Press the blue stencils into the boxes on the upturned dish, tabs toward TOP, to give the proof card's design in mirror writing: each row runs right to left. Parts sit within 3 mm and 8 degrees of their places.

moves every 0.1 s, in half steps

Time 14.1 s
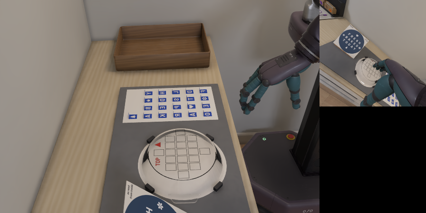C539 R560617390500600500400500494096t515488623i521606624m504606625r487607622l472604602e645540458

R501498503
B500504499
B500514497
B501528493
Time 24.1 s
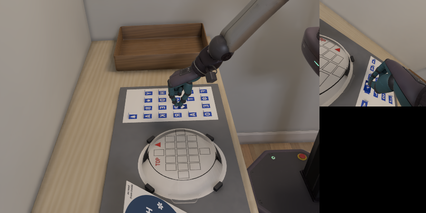C539 R507661450493600501401493511000t515541624i517553625m506544567r491541559l479540554e593542444

R454482389
R454486389500502500500
R452488389m500501499r500501498l500500499
R452492389500502502500
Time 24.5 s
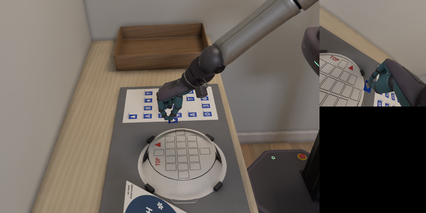C539 R498659430494600501401494512000t515541624i517553625m506544565r490542558l479541552e596550432

R455496394
R459500401
R464502415
R469506426
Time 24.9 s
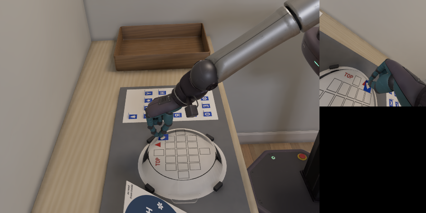C539 R491659413493600501401493512000t515541624i517553625m506545564r490542557l478541552e597561424

R478510449
R487514470
R495512488
hold
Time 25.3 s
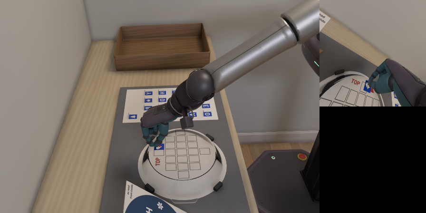C539 R488662407493600501401493512000t515541624i517553625m506545564r490542557l478541552e595567421

hold
hold
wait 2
R502512500500498500500
R502524500500496500500
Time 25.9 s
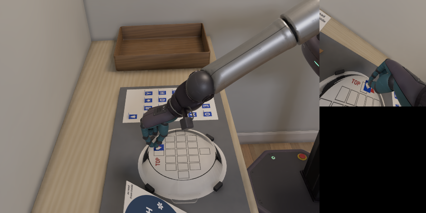C539 R488663407493600501401493511000t515541624i517553625m506545564r490542557l478541552e595568421

R502530500
R501526502
R501520502
R501516502
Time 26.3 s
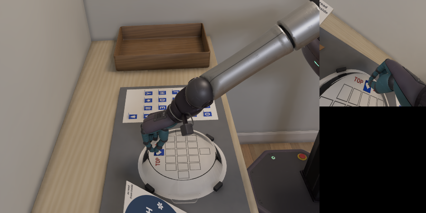C539 R488668407493600501401493510000t515541624i517553625m506545564r490542557l478541552e594571421

hold
hold
R503504503
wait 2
Rt500502499i500497499
R503504503t500499500i500499500
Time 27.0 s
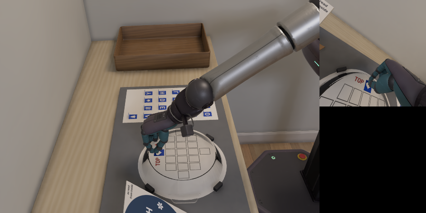C539 R488668407493600501401493510000t515541624i516553625m506545564r490542557l478541552e593572421

Rt500498500i500502500
R503502503t500496500i500504500
Rt500493501i499506500m500500502r500500502l500500502
Rt500491501i499506500m500499505r500500504l500500503
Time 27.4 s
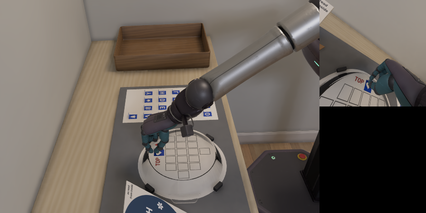C539 R488668407493600501401493510000t515540623i516557625m506545565r490542558l478541552e593572421

Rt500490501m500500504r500499503l500499503
Rt500490502m500499506r500497504l501498503
Rt500491502m500499504r500498504l501498503
R503500503t500492502m500499504l501499504
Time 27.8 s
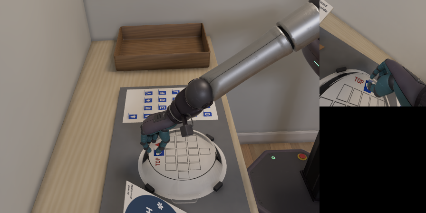C539 R488668407493600501401493510003t515534624i516561625m507543572r490539563l479539557e593572421

R505484505r500500502l500500503
R505468514r500500502
R503462544t500498501r500501501
R505468580t500504500r500501501
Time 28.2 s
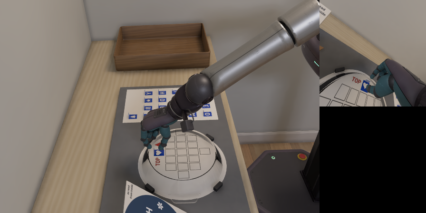C539 R488664409493600501401493510010t515527625i516561625m507543574r490540566l479539559e594568422

R505482613t500505499
R507490630
R506496638
R506498640t500501500
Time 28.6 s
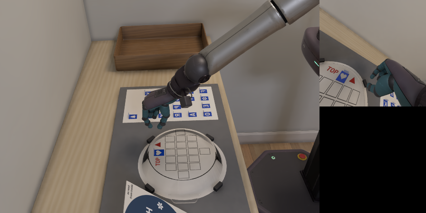C539 R489662430493600501401493510005t515532624i516561625m507543574r490540566l479539560e589557433

R506500640
R506502640
R506506640
R506510638
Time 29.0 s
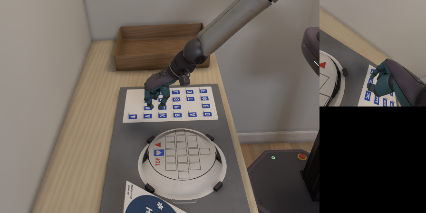C539 R489663454493600501401493510004t515533624i516561625m507543574r490540566l479539560e582550450

R506512638
R506516638
R505520637
R506528633
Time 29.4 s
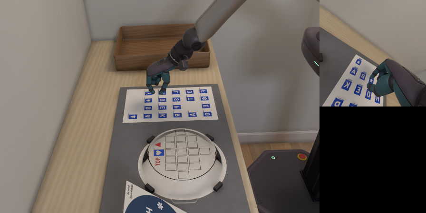C539 R490666478493600501401493510004t515533624i516561625m507543574r490540566l479539560e576547472

R506538617
R505546594
R504548559
R503548530
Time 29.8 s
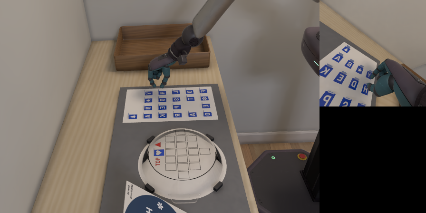C539 R491674496493600501401493510004t515533624i516561625m507543574r490540566l479539560e571551489

R502538509
R502528500
R502514500
hold
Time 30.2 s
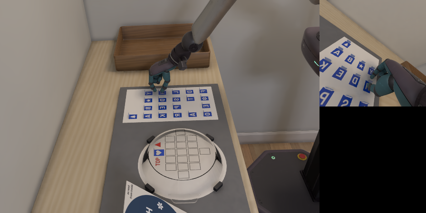C539 R491679496493600501401493510004t515533624i516561625m507543574r490540566l479539560e569555490

hold
hold
Rt500505500i501496500
hold
Rt500505500i500496500
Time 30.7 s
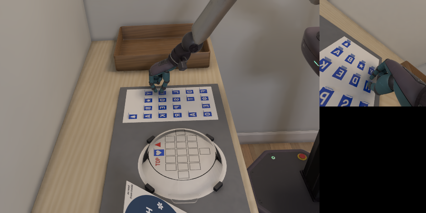C539 R491680497493600501401493510000t515537624i516558625m507543574r490540566l479539560e569555490

Rt500505500i500496500
Rt500504500i500496500
Rt500504500i501496500
R502488500t500501500i501496500
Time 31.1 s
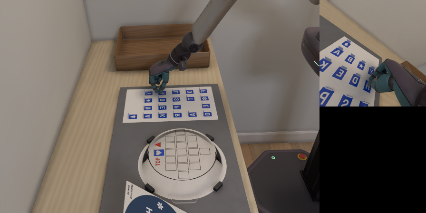C539 R491679497493600501401493510000t515541625i517555626m507543574r490540566l479539560e569555490

R502468500t500505498i500496498r500500499
R501448486t501508497i501493497m500500497r500500497l501500497
R504436460i501495497
R506438425t500508498i501493498m500500497r500500497
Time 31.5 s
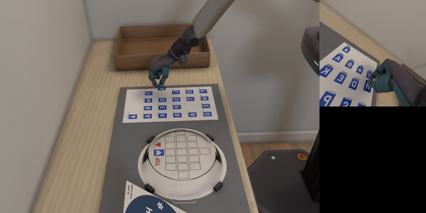C539 R491671493493600501401493510000t515542624i517554625m507543571r490540563l479539557e572550488

R510448395m500500497r500500497l500500497
R508458378m500500497r500500497
R508468370m500500497r500500497l500501498
R509474368500502500500
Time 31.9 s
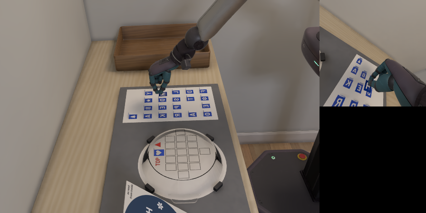C539 R492664472493600501401493510000t515542625i516554626m507543568r490540560l479540554e578546469

R509480366t501507497m500500497r500501498l500501498
R511484367
R510486369
R510488369m500501499r499501499l500501499
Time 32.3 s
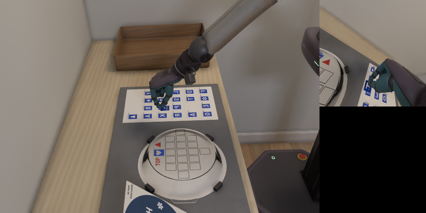C539 R494662448493600501401493511000t515542624i516554626m507543565r490541558l478540552e586548446

R509490368
R509492366
R509494366
R511496367e546550423
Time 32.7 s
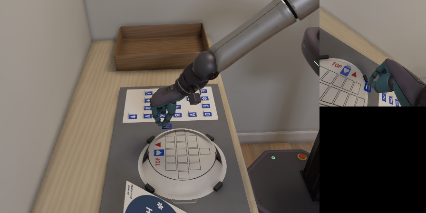C539 R495660424493600501401493511000t515542624i516554626m507544565r490542557l478541552e595555429

R511498367500502500500
R509500372
R509504381
R507508399
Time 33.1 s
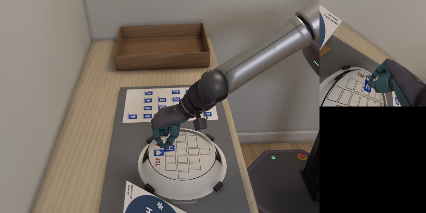C539 R496661402493600501401493512000t515542624i516554626m507544565r490542557l478541552e602565418

R507516421
R504520450
R504524476
R501520494
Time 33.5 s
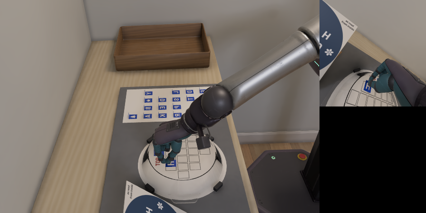C539 R497665393493600501401493512000t515542624i516554626m507544565r490542557l478541552e603572414

hold
hold
hold
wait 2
R502504500500498500500
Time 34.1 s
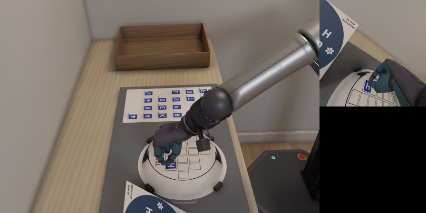C539 R497666393493600501401493512000t515542624i516554626m507544565r490542557l478541552e603574413

R502510500500496500500
R504514501
R501514502500496500500
hold
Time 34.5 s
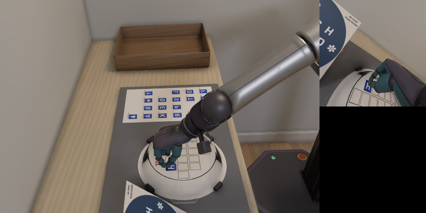C539 R497668393493600501401493510000t515542624i516553626m507544565r490542557l478541552e602574413

Rt502507498r500501500
R501504502
hold
R503504503
Rt502506498i501495498
R503506503t500502499i500498499
Rt500499500i500501500
Rt500496500i500503500
R501500502t500494500i499505500
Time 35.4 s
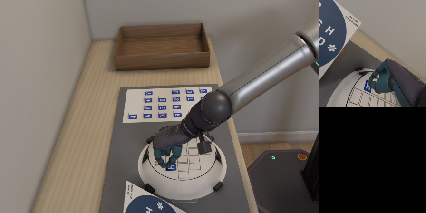C539 R497668393493600501401493509000t515542624i516555625m507544565r490542557l478541552e602574414

R501484502t500490501i499507500m500499503r500498503l500500502
R502464507t500489501i499505500m500498504r500498504l500500503
R506456533i500502500m500499507r500498504l500499503
R509460564t500499500r500498503l500499502
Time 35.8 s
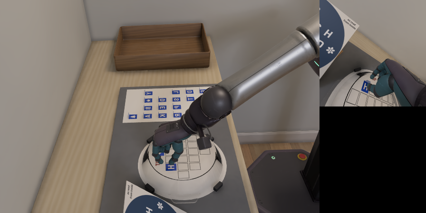C539 R497664394493600501401493509006t515531624i516561625m507543569r490540561l478541555e603571415

R510474598t500502500m499501504r500499503l501498504
R509484618
R513492627m500501502
R512496631500502500500r500501501l500500502
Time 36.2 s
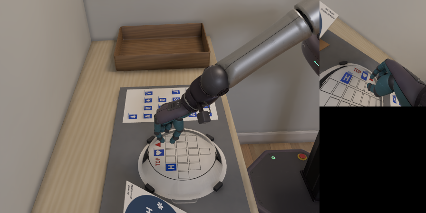C539 R498661412493600501401493509005t515533624i516561625m506544573r490539564l479539558e601559422

R512500631m500500501r500501501
R512502631r500501501
R512504631
R513506629r500500501
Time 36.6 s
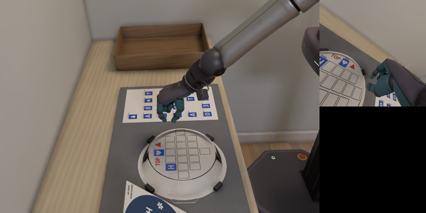C539 R500662435493600501401493510004t515533624i516561625m506544574r490540565l478539560e595550434

R513508629
R513512629
R513514629
R513518629
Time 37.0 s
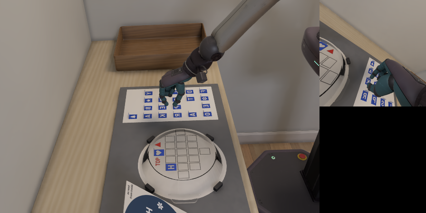C539 R502664457493600501401493510004t515533624i516561625m506544574r490540566l478539560e587544450

R513524627
R512532623
R511542604
R510550583
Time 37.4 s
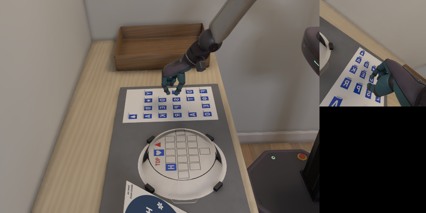C539 R504669479493600501401493510004t515533624i516561625m506544574r490540566l478539560e579544469

R506550551
R504548526
R502536507
R501526502
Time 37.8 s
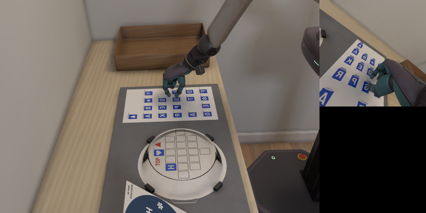C539 R504678485493600501401493510004t515533624i516561625m506544574r490540566l478539560e574549474

R501512502
hold
hold
hold
Rt500505500i500496500
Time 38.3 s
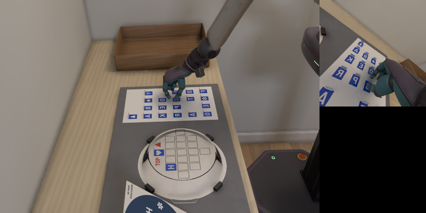C539 R504679485493600501401493510004t515533624i516561625m506544574r490540566l478539560e573551474

hold
Rt500505500i500495500
Rt500504500i501495500
Rt500504500i501495500
